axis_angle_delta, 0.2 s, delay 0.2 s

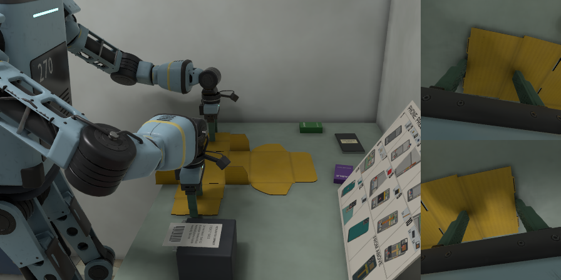R 406 -83 16, 1 6 -100, -17 -98 -6, 82. L 481 358 19, -1 -7 -100, -15 -99 7, 82. Base. Camera 429 -948 577, 3 91 -41, 100 -6 -6

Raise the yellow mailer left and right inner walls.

right position: 0.4 2.0 3.5; rotation: 0.95 -0.29 0.10 1.7; gripper: 8.0
left position: -0.2 -2.0 3.4; rotation: -0.98 -0.05 -0.20 0.8; gripper: 8.0
base: 0.0 0.0 0.0
